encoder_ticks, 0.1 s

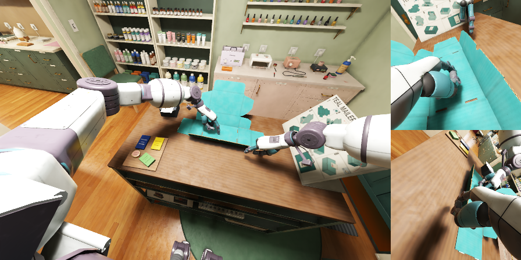R joints 116 57 -140 116 91 -21 -38, 557 -232 63, 24 -12 -96, 13 99 -9, 0, tips 45 96 117, 40 136 150, 8 50 80. L joints 85 34 -101 73 123 -56 -58, 689 88 14, -21 2 -98, -9 100 3, 0, tips 45 -96 117, 40 -136 149, 7 -50 80. Torso joints 562. Base. Head 14 49. Camera 112 20 660, 64 16 -75, 25 -97 0
3366,2699,460,3365,3083,1814,1619,0,45,96,117,40,136,150,8,50,80,3012,2430,904,2877,3443,1414,1389,0,45,-96,117,40,-136,149,7,-50,80,562,0,0,2048,2211,2601

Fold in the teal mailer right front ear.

3307,2692,539,3289,3278,1716,1462,0,44,96,117,40,136,150,8,50,80,3021,2425,891,2880,3427,1414,1405,0,45,-96,117,39,-131,151,7,-50,80,561,0,0,2048,2210,2600
